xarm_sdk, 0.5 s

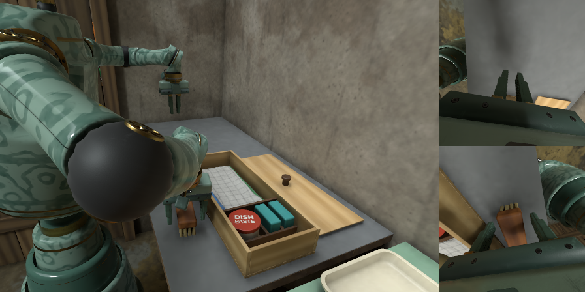R 335 -218 847, 1 17 -99, -100 7 0, 72. L 391 289 986, 1 0 -100, 100 8 1, 16. Base. Camera 242 -729 1263, 30 87 -39, 95 -31 3
right.set_servo_cartesian([335.5, -217.6, 847.2, 179.9, 9.8, -94.1])
right.set_gripper_position(555)
left.set_servo_cartesian([390.8, 289.4, 986.3, 179.6, 0.3, 94.6])
left.set_gripper_position(126)
base.move(0.0, 0.0, 0.0)

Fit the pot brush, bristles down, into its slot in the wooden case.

right.set_servo_cartesian([336.9, -217.6, 846.3, 179.9, 9.8, -94.1])
right.set_gripper_position(428)
left.set_servo_cartesian([391.0, 289.5, 986.2, 179.6, 0.3, 94.6])
